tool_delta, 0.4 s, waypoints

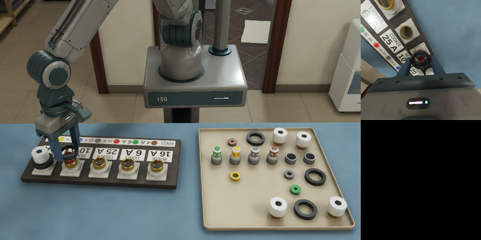R -287 618 637, -3 100 -4, -48 -5 -88, 51. Base. Camera 710, -1 64 77, 100 1 0

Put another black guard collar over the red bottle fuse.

R500496524491500500490 B500500500
